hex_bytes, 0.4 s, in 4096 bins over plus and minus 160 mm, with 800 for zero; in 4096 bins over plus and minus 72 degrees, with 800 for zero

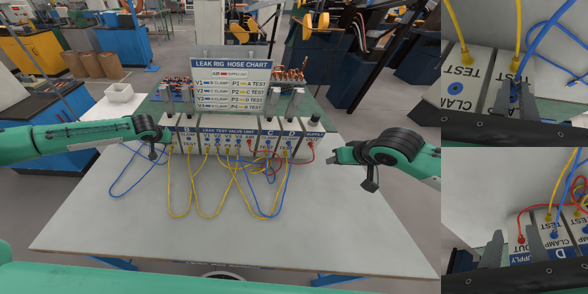R 410 447 369, 3 86 50, -100 0 6, 34. L -252 520 545, 4 85 53, -100 0 8, 13. Base. Camera 1461, 0 71 70, 100 0 0

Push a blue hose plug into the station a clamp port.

800800800800800800B1777A80685580380B7F6FF8800800800
